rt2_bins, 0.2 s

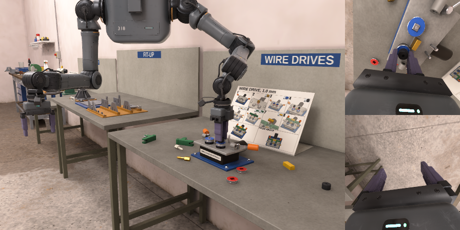R 407 -367 137, 4 1 -100, 65 -76 2, 94. L 416 379 115, 0 0 -100, -78 63 0, 28. Base. Camera 1516 224 442, -98 -4 -21, -3 100 -1

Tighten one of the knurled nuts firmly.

0 128 128 128 128 128 128 0 128 128 128 128 128 128 223 128 128 128
